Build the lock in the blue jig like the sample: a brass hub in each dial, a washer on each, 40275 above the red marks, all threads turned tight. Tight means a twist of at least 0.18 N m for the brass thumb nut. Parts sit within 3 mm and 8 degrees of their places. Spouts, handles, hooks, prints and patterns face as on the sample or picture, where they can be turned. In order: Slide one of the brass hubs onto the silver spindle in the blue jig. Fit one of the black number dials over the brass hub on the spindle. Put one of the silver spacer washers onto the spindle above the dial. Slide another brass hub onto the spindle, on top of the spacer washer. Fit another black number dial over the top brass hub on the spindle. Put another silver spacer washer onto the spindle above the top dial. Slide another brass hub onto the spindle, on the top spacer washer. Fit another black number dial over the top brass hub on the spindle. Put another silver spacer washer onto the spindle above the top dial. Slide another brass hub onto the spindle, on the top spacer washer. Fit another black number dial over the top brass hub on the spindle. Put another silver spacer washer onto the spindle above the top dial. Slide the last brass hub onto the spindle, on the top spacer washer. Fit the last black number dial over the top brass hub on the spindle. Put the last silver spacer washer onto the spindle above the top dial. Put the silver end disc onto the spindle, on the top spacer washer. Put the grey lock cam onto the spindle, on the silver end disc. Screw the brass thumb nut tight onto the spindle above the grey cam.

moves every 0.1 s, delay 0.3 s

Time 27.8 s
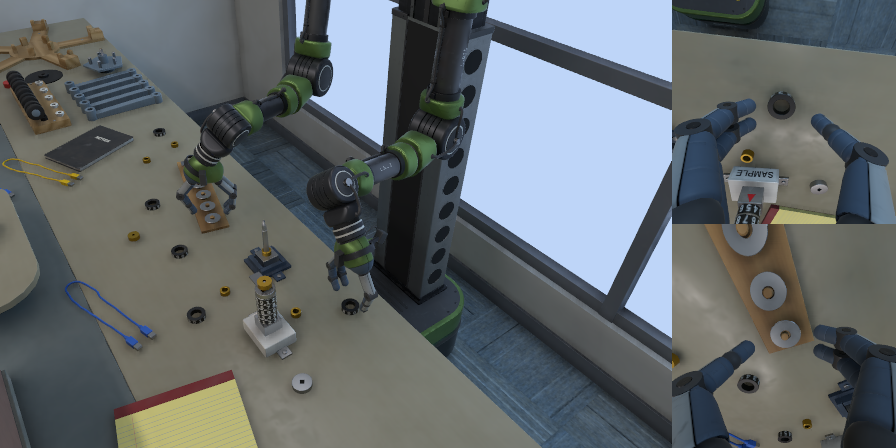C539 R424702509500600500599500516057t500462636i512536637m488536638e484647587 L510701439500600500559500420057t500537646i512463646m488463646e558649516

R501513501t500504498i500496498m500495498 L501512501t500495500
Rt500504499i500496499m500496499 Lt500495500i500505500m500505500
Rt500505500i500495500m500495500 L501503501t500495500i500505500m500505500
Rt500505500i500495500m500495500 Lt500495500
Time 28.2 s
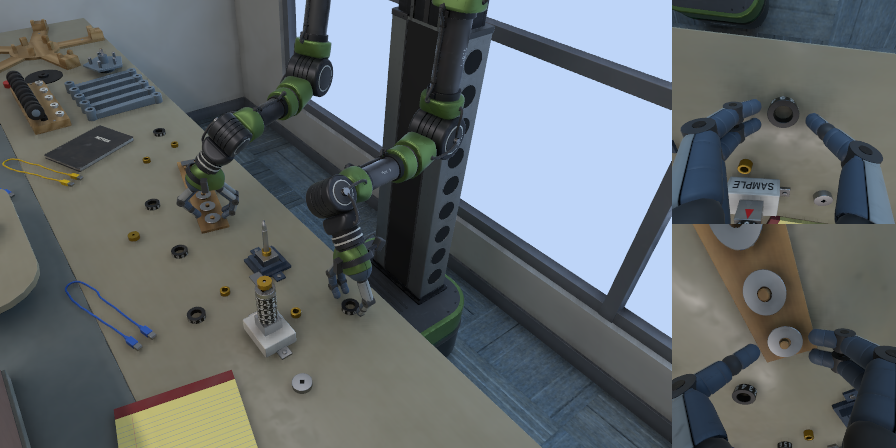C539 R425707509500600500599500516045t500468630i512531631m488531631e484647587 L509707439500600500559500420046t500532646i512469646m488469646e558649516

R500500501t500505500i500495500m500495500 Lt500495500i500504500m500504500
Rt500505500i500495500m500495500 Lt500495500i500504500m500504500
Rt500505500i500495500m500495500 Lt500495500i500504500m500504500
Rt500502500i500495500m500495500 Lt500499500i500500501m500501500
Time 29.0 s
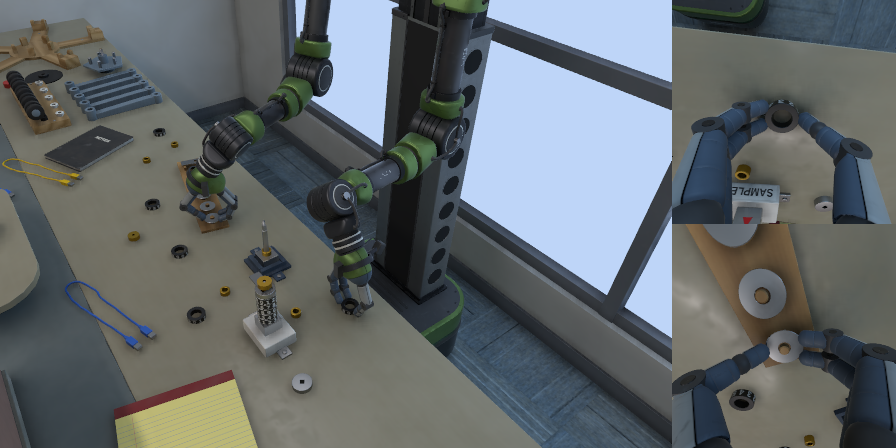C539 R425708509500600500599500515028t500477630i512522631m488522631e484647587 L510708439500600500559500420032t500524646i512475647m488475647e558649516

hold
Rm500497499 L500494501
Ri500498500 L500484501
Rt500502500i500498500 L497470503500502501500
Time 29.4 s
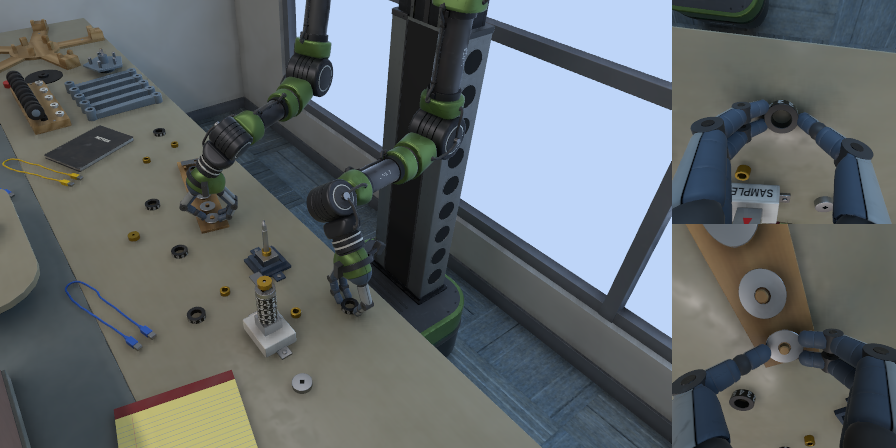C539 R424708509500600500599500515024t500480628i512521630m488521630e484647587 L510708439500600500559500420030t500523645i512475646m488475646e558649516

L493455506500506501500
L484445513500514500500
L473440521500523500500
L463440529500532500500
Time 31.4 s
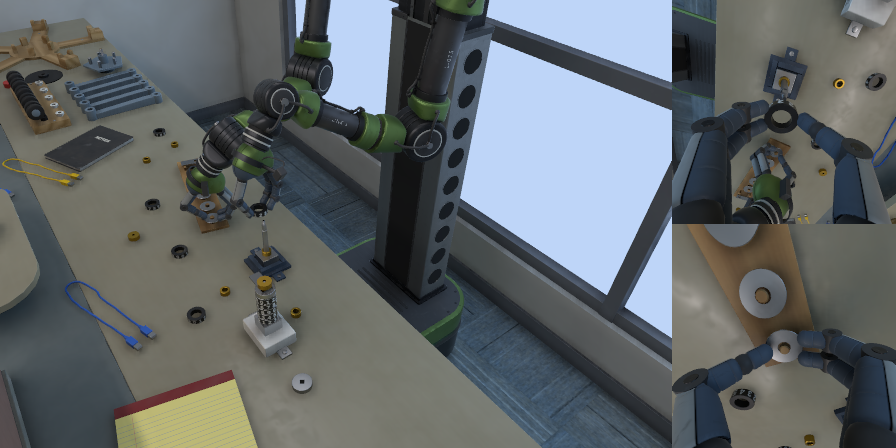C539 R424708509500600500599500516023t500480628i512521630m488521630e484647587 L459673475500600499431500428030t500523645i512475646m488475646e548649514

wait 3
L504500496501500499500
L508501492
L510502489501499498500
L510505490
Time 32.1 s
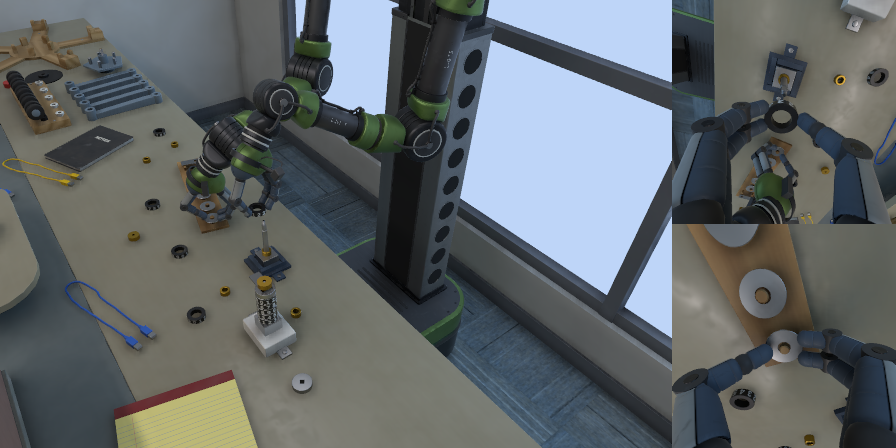C539 R424708509500600500599500515023t500480628i512521630m488521630e484647587 L459673476500600500430500428030t500523645i512475646m488475646e548649514

L507513493
L504523497500500499500
L502536499
L501545500
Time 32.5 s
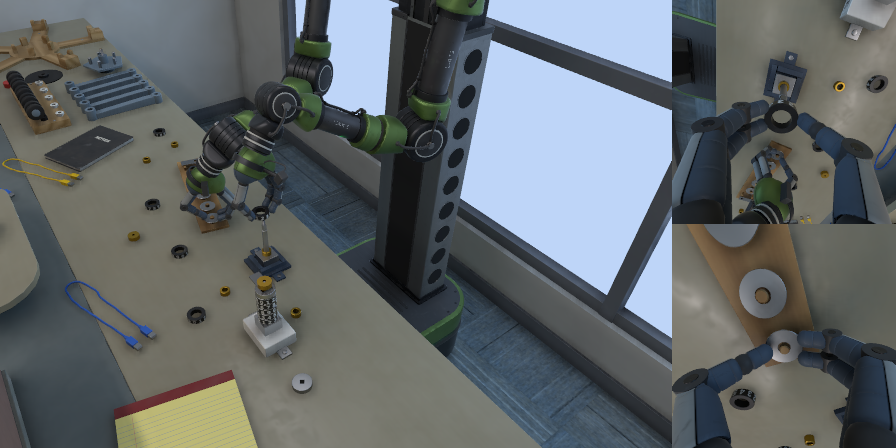C539 R424708509500600500599500516023t500480628i512521630m488521630e484647587 L461674473501600501431502428030t500523645i512475646m488475646e549649513

L501548501
L501546501
L500536501
L500527500
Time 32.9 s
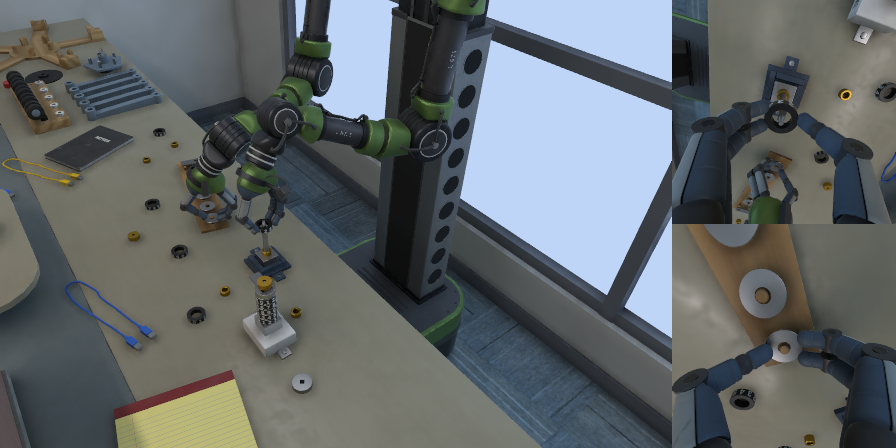C539 R424708509500600500599500516023t500480628i512521630m488521630e484647587 L462685472502600501431502428030t500523645i512475646m488475646e552649515

L501519500
L501515501
L501510501
hold
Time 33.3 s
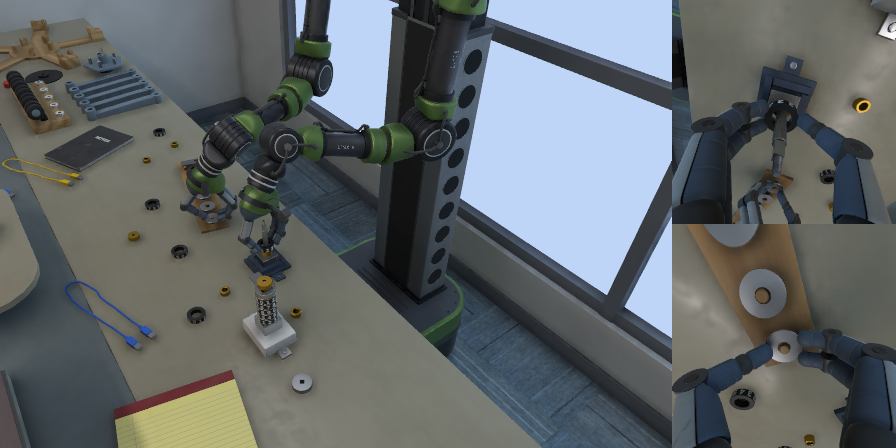C539 R424708509500600500599500515023t500480628i512521630m488521630e484647587 L462697472502600501431502428030t500523645i512475646m488475646e553649515

hold
hold
hold
R501500501 Lt500495499i500505499m500505499
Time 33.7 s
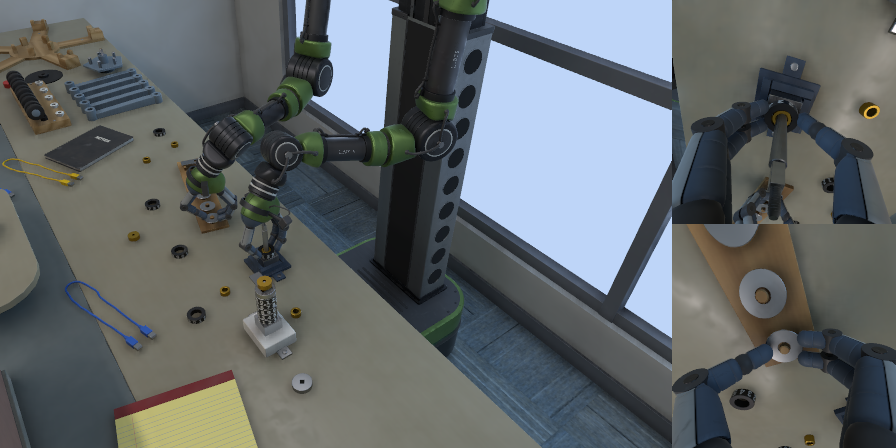C539 R424708509500600500599500516023t500480628i512521630m488521630e484647587 L462700472502600501431502428030t500523645i512475646m488475646e553649515

L500497500t500498500i500502500m500502500
R501498501 L500489501t500501500i500499500m500499500
R501496501 L500477501t500502500i500498500m500498500
R501490501 L501462501t500503500i500496500m500496500
R500482500 L502449500t500504500i500496500m500496500
R501469499 L507441500500498500500t500506500i500496500m500496500
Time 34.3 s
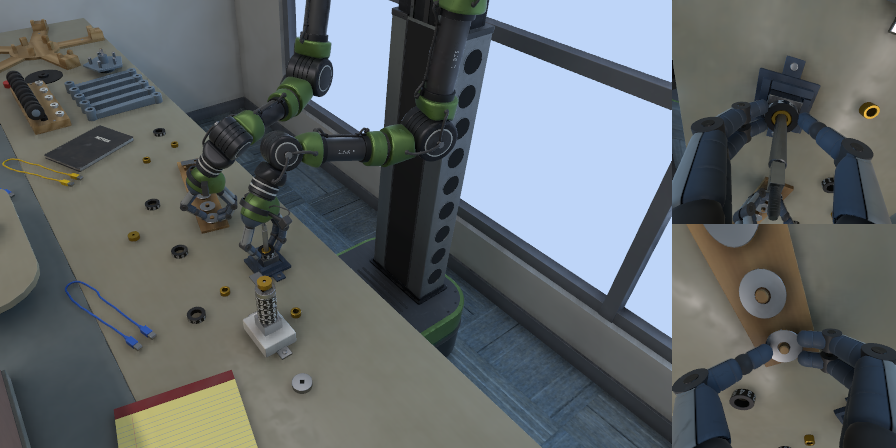C539 R425708509500600500599500516023t500480629i512521630m488521630e484647587 L462698472502600501431502428033t500524645i512475647m488474646e553649515

R503457497500499500500 L517440498500495500500t500505500m500498500
R510447491500497500500 L536451496500489500500t500504500
R518442483500494500500 L557464493500483500500
R529447471500491500500 L573476492500478500500
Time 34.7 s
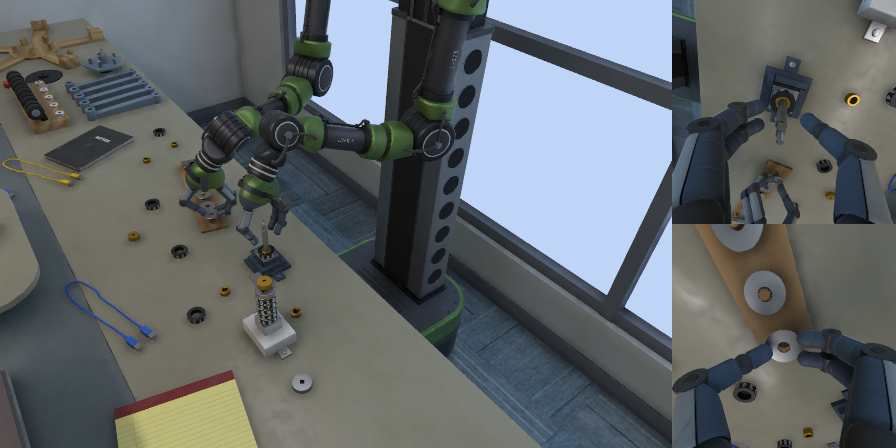C539 R425702509500600500599500515023t500480629i512521630m488521630e484647587 L463683472502600501431502427042t500529645i512470647m488470646e552649515

R539456460500488500500 L581483491499474500500
R547469452500486500500 L584486491499471500500
R550478448500485499500 L583488491499469500500
R552486447500484499500 L578490492499468500500
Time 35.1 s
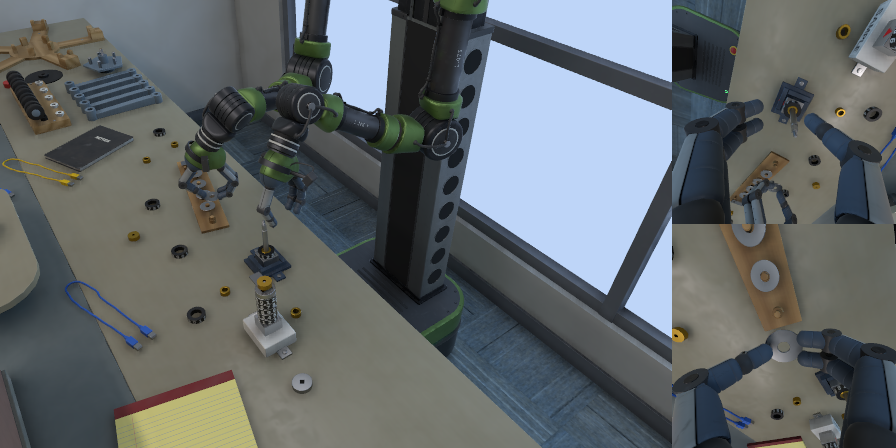C539 R430685503500600500598500522023t500480629i512521630m488521630e484646583 L480672470501600501445501416045t500532645i512469647m488470646e563649519

R551491448500485499500 L571492493499469500500
R547494452500486500500 L560496494499472499500
R542496457500488500500 L550500495500476499500
R536498464499491500500 L535504497500482499500
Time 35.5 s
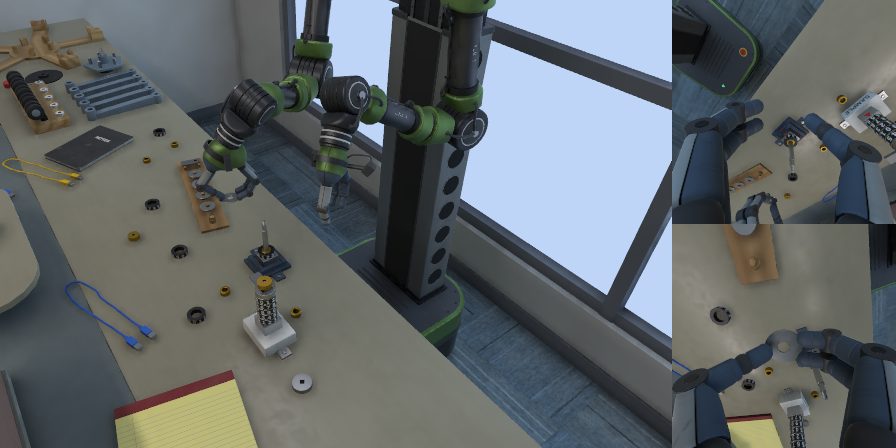C539 R446678487500600500593500538023t500480629i512521630m488521630e486643573 L505668467500600500476500403045t500532645i512469647m488470646e576647529

R530499470499493499500 L523507498500488500500
R522499478499495499500 L512507500
R516499485499496500500
R509499492
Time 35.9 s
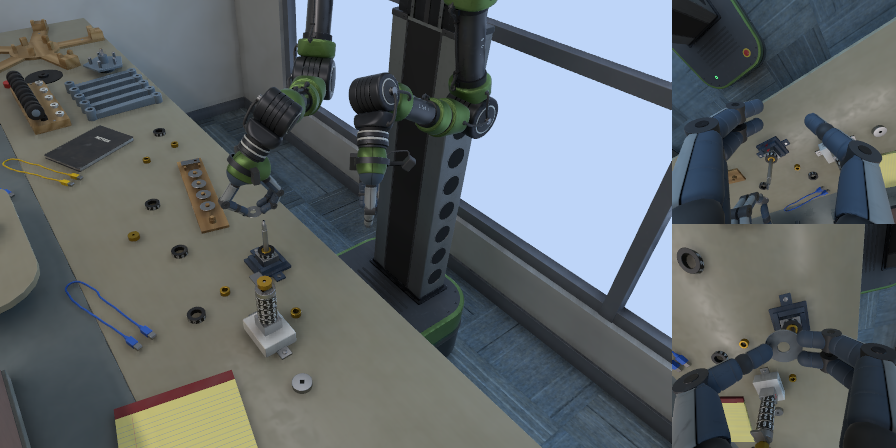C539 R459678474500600501587500549023t500480629i512521630m488521630e488639565 L520668466500600501501501400045t500532645i512469647m488470646e580645536

R505499496
hold
hold
L500499501
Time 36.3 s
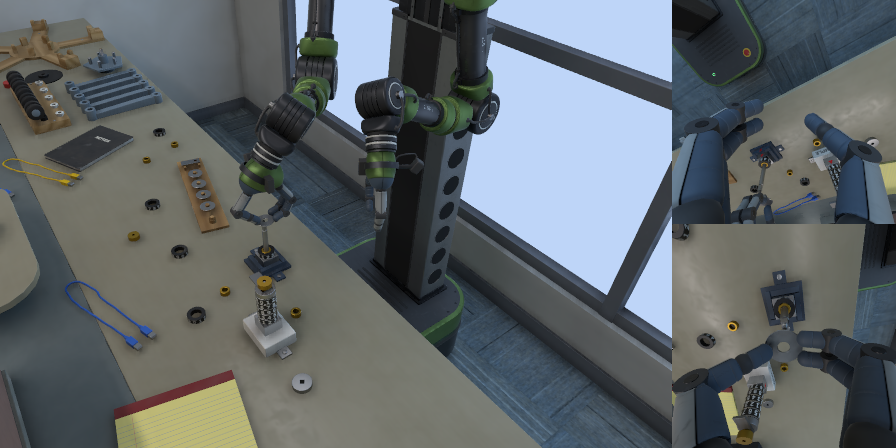C539 R464678469500600500585500553023t500480629i512521630m488521630e489638562 L522670466499600500504500400045t500532645i512469647m488470646e581645537

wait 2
R498500507500500501500
R496500512500500502500
R494502515500500503500
R495503513500500503500
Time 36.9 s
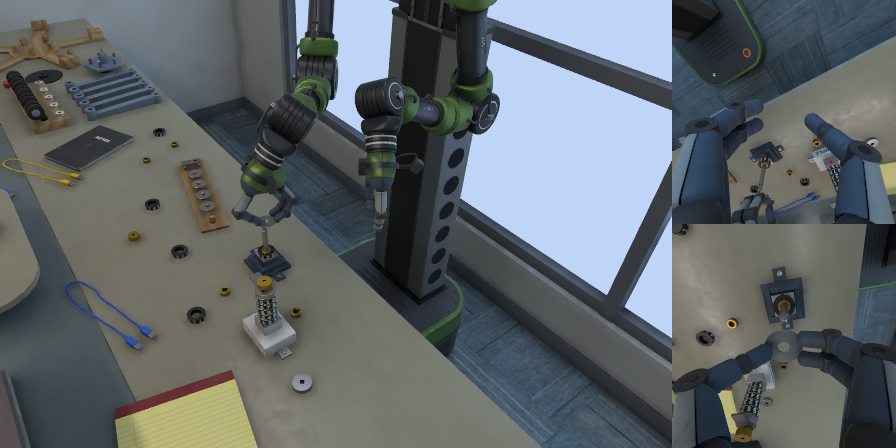C539 R465677468500600500585500553023t500480629i512521630m488521630e489638562 L522670466500600500504500400045t500532645i512469647m488470646e581645537

R496507510
R498510505
R499513503501500501500
R500514502
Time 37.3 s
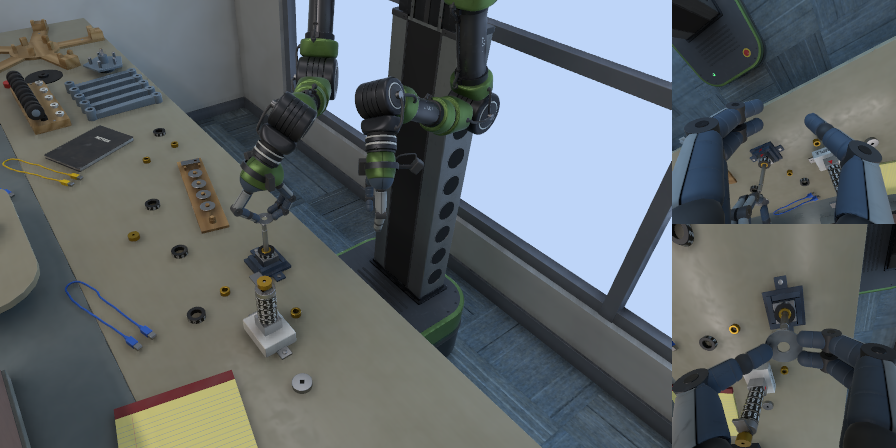C539 R463678472497600500585503553023t500480629i512521630m488521630e490640566 L522670466500600500504500400045t500532645i512469647m488470646e581645537

R501514502
R501514501
R501514501
R500515501499500500500
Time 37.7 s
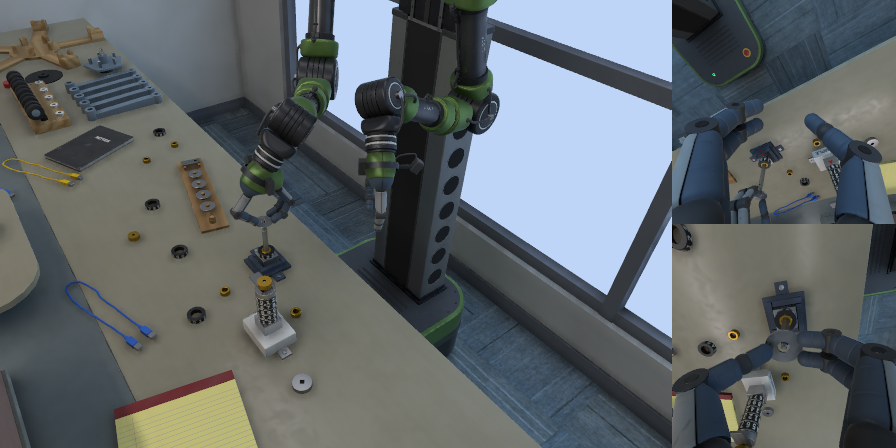C539 R462682472496600501585503553023t500480629i512521630m488521630e490640566 L522670465500600500504500400045t500532645i512469647m488470646e581645537

R500519501
R500524502
R500530501
R500534501
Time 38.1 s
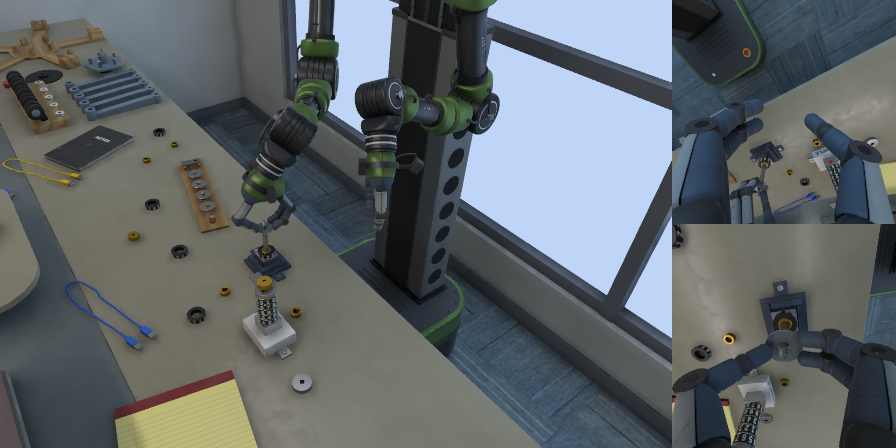C539 R463687472496600500585503553023t500480629i512521630m488521630e490641567 L522670466500600500504500400045t500532645i512469647m488470646e581645537

R500530501
R500522501
R500512501
hold
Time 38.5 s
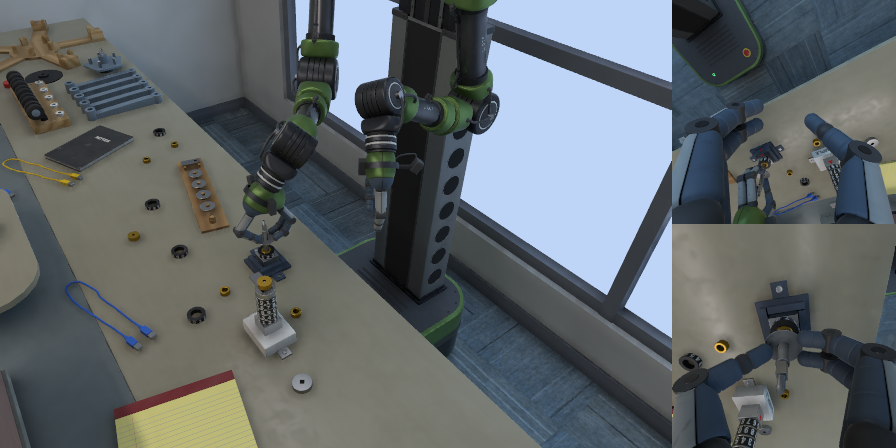C539 R462697472496600500585503553023t500480629i512521630m488521630e490641567 L522670466500600500504500400045t500532645i512469647m488470646e581645537

hold
R501500501
hold
hold
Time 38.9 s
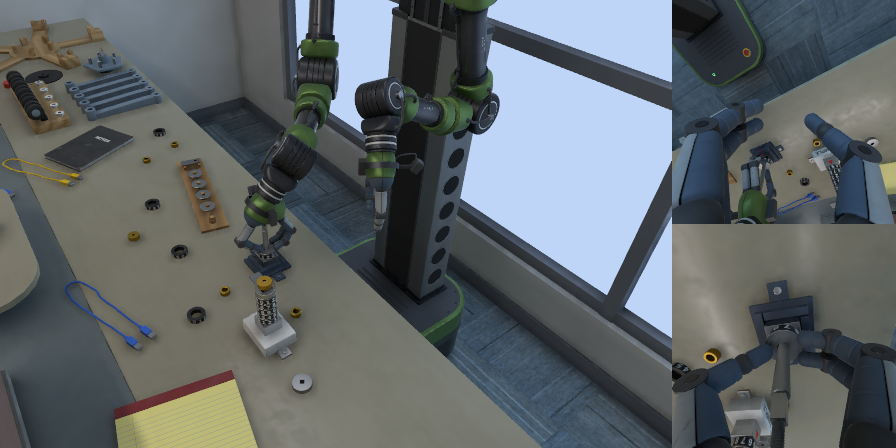C539 R462701472496600500585503553023t500480629i512521630m488521630e490641567 L522670466500600500504500400045t500532645i512469647m488470646e581645537

hold
Ri500498499m500497499
Rt500498502i500502502m500502502
Rt500488507i500511507m500509506
R500499501t500482508i500514506m500516508
Rt500482507i500516507m500516507
hold
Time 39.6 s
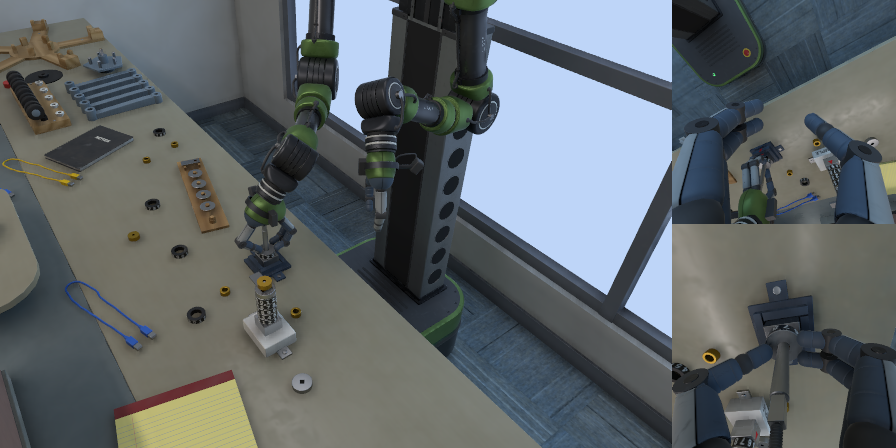C539 R463701472496600500585504553024t500479630i512521631m488521631e490641568 L522670466500600500504500400045t500532645i512469647m488470646e581645537

R500497501
R500488501t500499501
R500477501
R500462501
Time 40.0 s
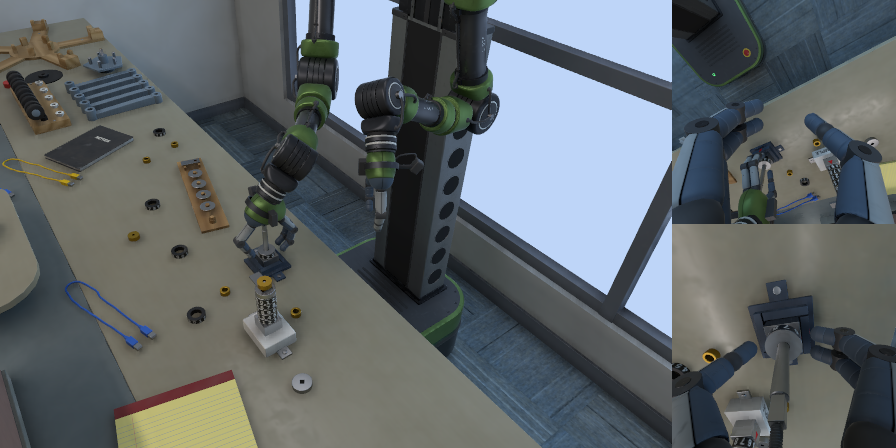C539 R463701472496600500585504553060t500461638i512538639m488537639e490641568 L522670465500600500504500400045t500532645i512469647m488470646e581645537

R499450503 L500498501
R496443509500502500500 L497493501500501500500
R490444518500506500500 L490489499499503500500
R478458535500512500500 L472489496499507500500
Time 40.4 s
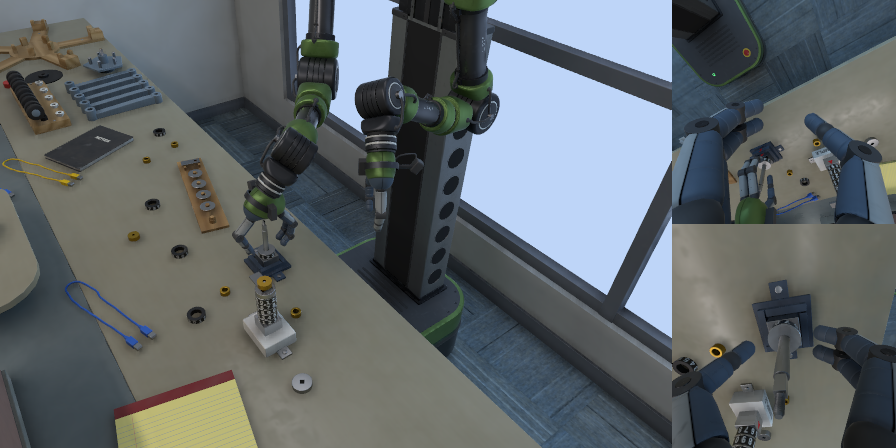C539 R462694472496600500585504553061t500460639i512538639m488538639e490641568 L522670466500600500504500400045t500532645i512469647m488470646e581645537

R467475552500518499500 L453494493500511499500
R459491565500522499500 L436498489500513499500
R456499570500525499500 L427502488500513500500
R455504572500527500500 L423505487500512500500
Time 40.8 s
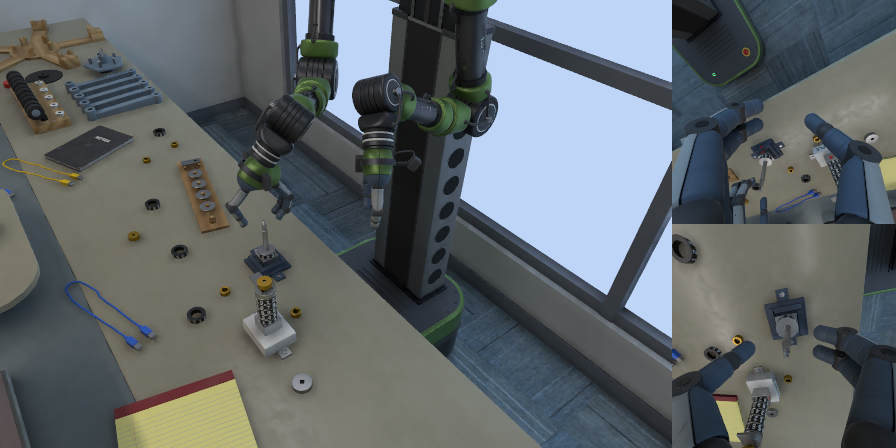C539 R458678478496600500589504546061t500460639i512539639m488538639e489642571 L518667464500600500500500400045t500532645i512469647m488470646e577647531

R455506572499528500500 L422508487500511501500
R455508573499529500500 L422513487500510501500
R455510572499530500500 L423517487500508501500
R455511572500531500500 L425524488500507501500
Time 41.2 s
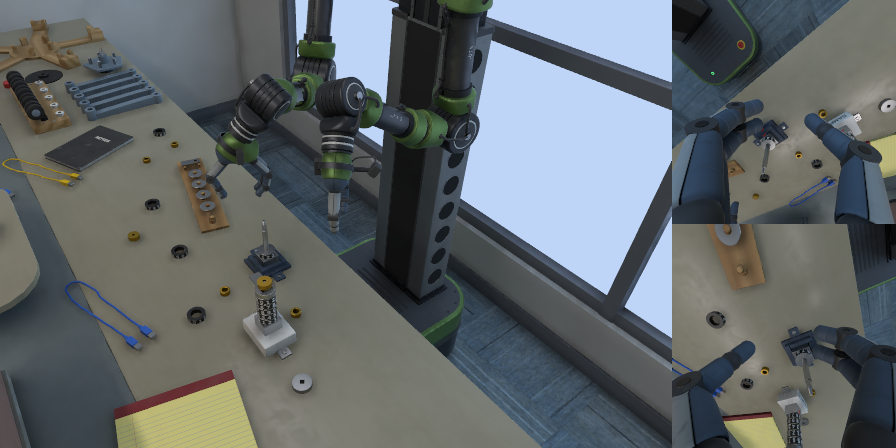C539 R444677499497600500598503521061t500460639i512539639m488538639e487646584 L495668460501600500486500401045t500532645i512469647m488470646e561650518

R455512572500532500500 L428531488500506501500
R456513571500533500500 L433539489
R456514572500534500500 L439545489499503501500
R456514571500534500500 L447546491499503501500
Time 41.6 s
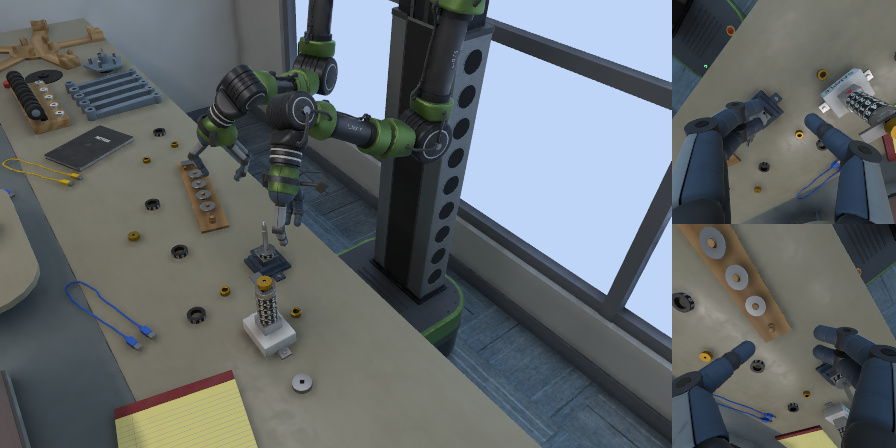C539 R429680521498600499599502488061t500460639i512539639m488538639e487648594 L471674455501600500477501403045t500532645i512469647m488470646e544648509

R456514572500534500500 L454544492
R456514571500534500500 L463538494
R455514571500534500500 L471533495500501501500
R455514571500534500500 L481526496
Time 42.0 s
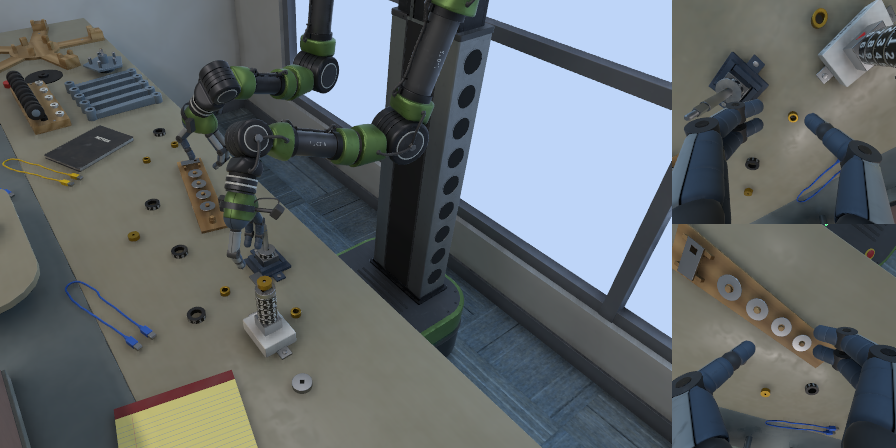C539 R414685543498600499589501454061t500460639i512539639m488538639e487649599 L452688451501600500473500404045t500532645i512469647m488470646e532644504

R455514571500534500500 L489520498
R455515571501533500500 L495512499
R455514570501532500500
R455514571501531500500
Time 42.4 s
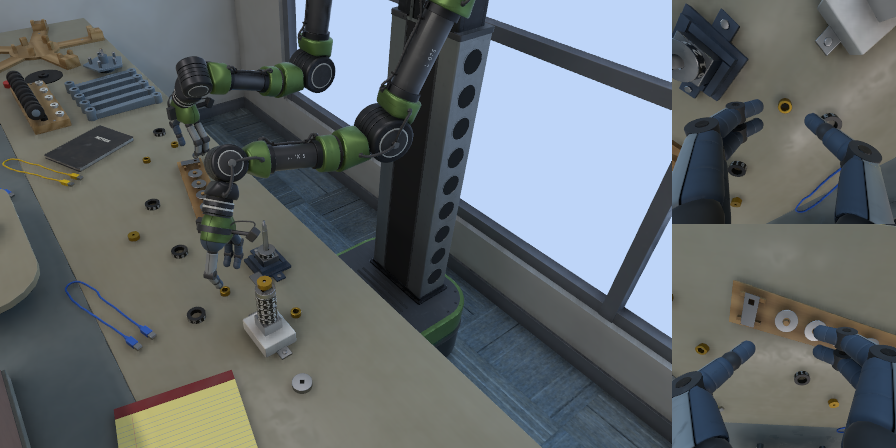C539 R400690565499600499566500425061t500460639i512539639m488538639e482648599 L442698449501600500472500404045t500532645i512469647m488470646e525642502

R455514571500530500500
R455514571500529500500
R456513569500528500500
R459512564501525500500
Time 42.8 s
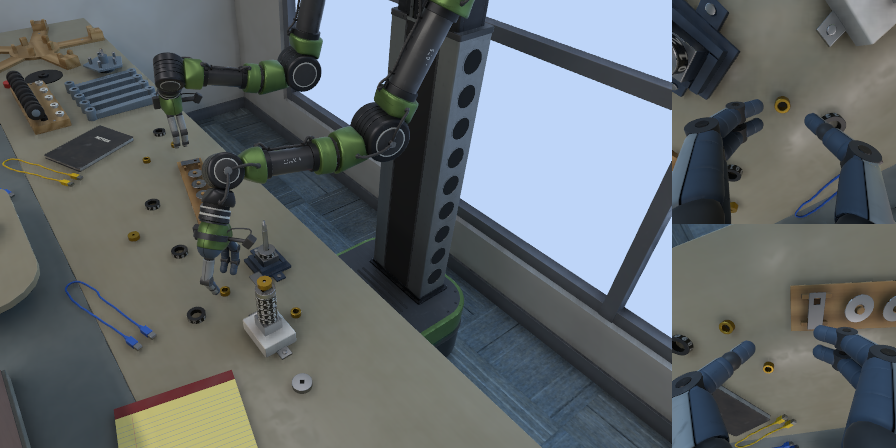C539 R385694587500600500536500407061t500460639i512539639m488538639e471646599 L441700449500600500472500404045t500532645i512469647m488470646e525642502

R463511558501522500500
R469511549501518500500
R476510540501514500500
R483510529501510500500
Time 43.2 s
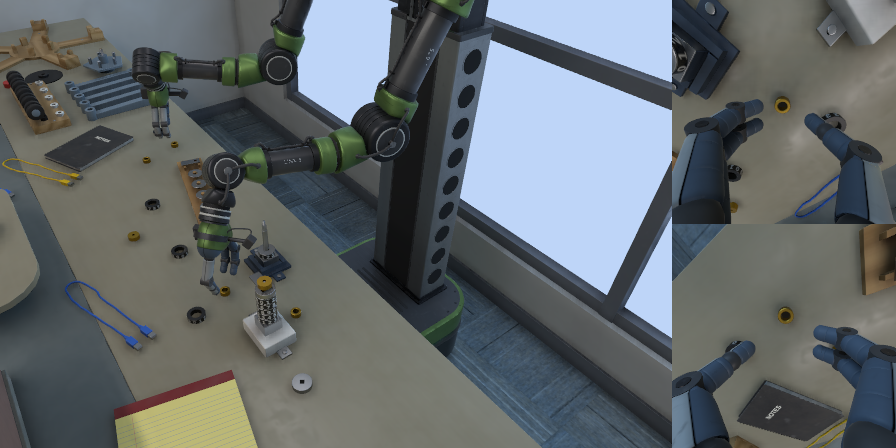C539 R371699608500600499507499400061t500460639i512539639m488538639e456641602 L441700449500600500472500404045t500532645i512469647m488470646e525642502

R490509519500507501500
R495507510
hold
hold
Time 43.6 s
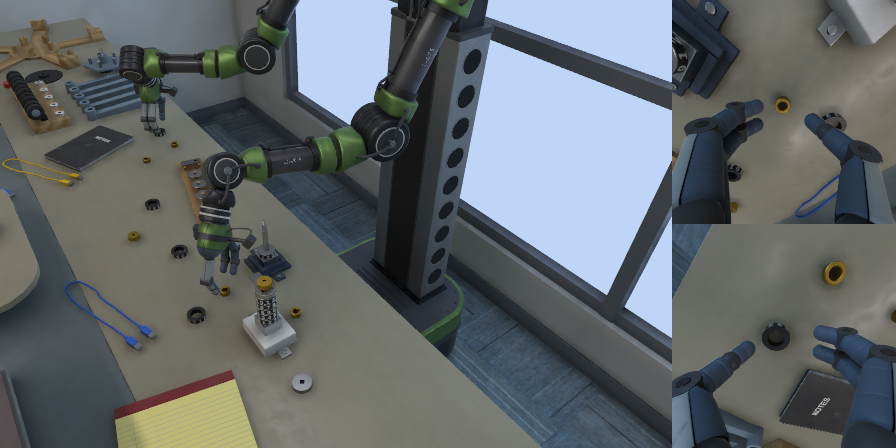C539 R363703620501600500491500400061t500460639i512539639m488538639e446636606 L441700449500600500472500404045t500532645i512469647m488470646e525642502

hold
hold
hold
hold
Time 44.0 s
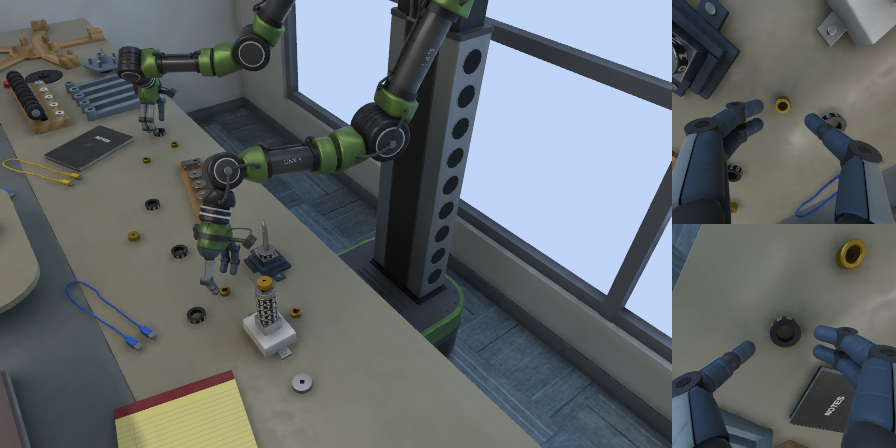C539 R361704622500600500489500401061t500460639i512539639m488538639e445636606 L441700449500600500472500404045t500532645i512469647m488470646e525642502

hold
hold
R502498499 L502500499
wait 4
R502505499t500505493i500495493m500495493 L502506500t500495500i500505500m500505500
R503512498 L502512500
R503517498t500504493i500495493m500495493 L503518500t500495500i500505500
R503518499t500504495i500496496m500496496 L502519499t500495500i500505500m500505500
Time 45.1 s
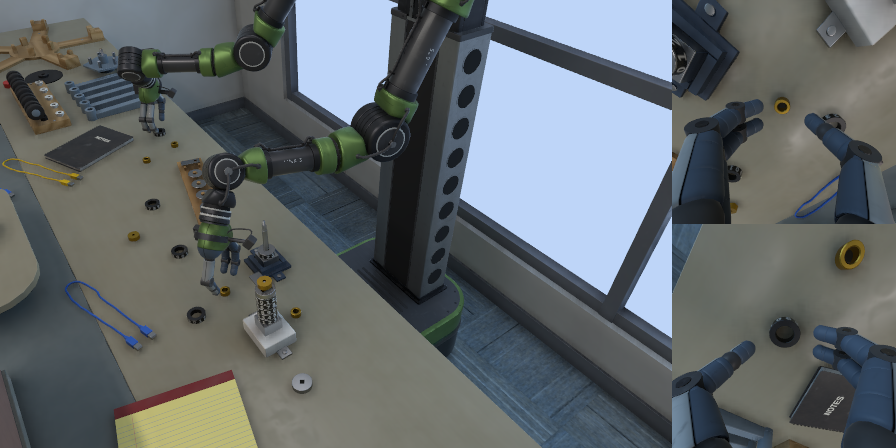C539 R362704622500600500489500401060t500461638i512538639m488538639e446636606 L442700449500600500472500404045t500532645i512469647m488470646e525642502

R502515499t500505497i500495498m500496498 L502516499t500495500i500505500m500505500
R502511500t500505499m500496499 L501512500t500495500i500505500
R501507500t500505500i500495500m500495500 L501507500t500495500i500505500m500505500
Rt500505500i500495500m500495500 Lt500495500i500505500m500505500
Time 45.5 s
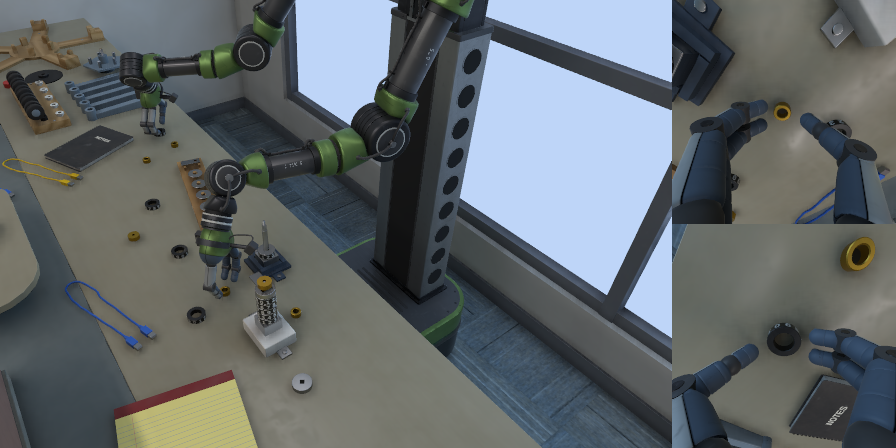C539 R362710621500600500489500401047t500467630i512531631m488531631e445636606 L442706449501600500472500404033t500525645i512476647m488476646e525642502

Rt500505500i500495500m500495500 Lt500495500i500505500
Rt500505500i500495500m500495500 Lt500495500i500505500m500505500
Rt500505500i500495500m500495500 Lt500495500i500505500m500505500
Rt500501500i500499500m500499500 Lt500495500i500505500
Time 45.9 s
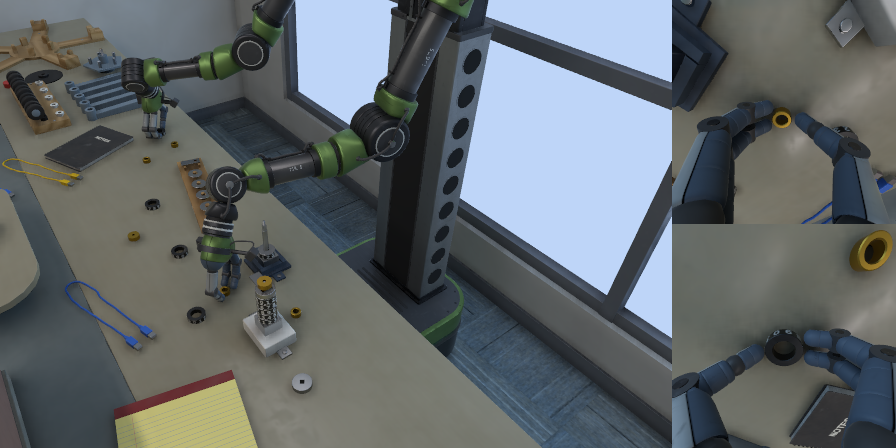C539 R362712621500600500489500401036t500473629i512526631m488526631e445635606 L442708449500600500472500404021t500519645i512481647m488481646e525641502

Rt500502499i500498499m500499499 Lt500501500i500505500m500499500
Rt500505497i500497498m500497498 Lt500497499i500502499m500503499
Rt500506497i500496498m500496498 L502499500t500494497i500504498m500505498
L502492500t500490496i500505497m500508497
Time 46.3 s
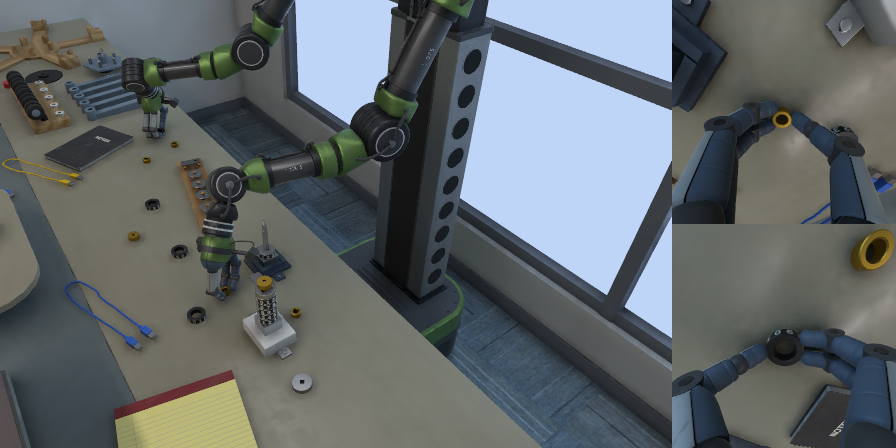C539 R362712621500600500489500401032t500475630i512524631m488524631e445635606 L442708449500600500472500404015t500516646i512485647m488484647e525641502

Rm500495499 L502481500t500493497i500504498m500505498
Ri500495498 L502465502t500494498
L505452505
L510442512500501501500
